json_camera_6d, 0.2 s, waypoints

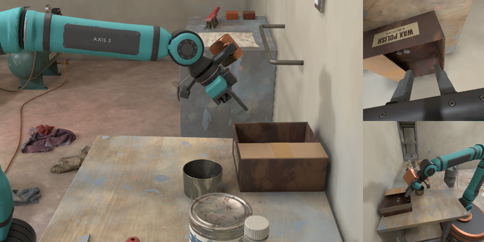R 157 -23 1195, 67 69 28, 5 -41 91, 42. Camera 1498, -1 -91 -41
{"arm": {"position": [0.157, -0.023, 1.195], "rotation": [-0.742, 0.595, 0.308, 0.049, -0.411, 0.911], "gripper": 0.042}}

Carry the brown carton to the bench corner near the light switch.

{"arm": {"position": [0.195, -0.036, 1.236], "rotation": [-0.737, 0.593, 0.326, 0.067, -0.415, 0.907], "gripper": 0.042}}
